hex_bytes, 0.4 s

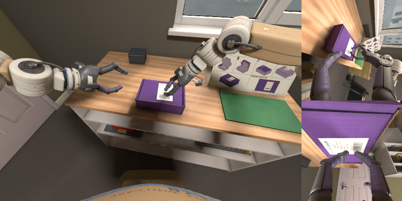R 75 377 373, -52 85 10, -18 0 -98, 12, tips 0 -15 146, 0 14 147. L -113 278 335, 68 48 55, 43 -87 22, 51, tips 0 34 147, 0 -34 146. Base. Head 0 50. Camera 473, 0 77 64, 100 0 0

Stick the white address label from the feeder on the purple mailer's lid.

85086F879800800800E1E8007D48018008278007FB8027FB80080080097F800800800800800800800800800800800
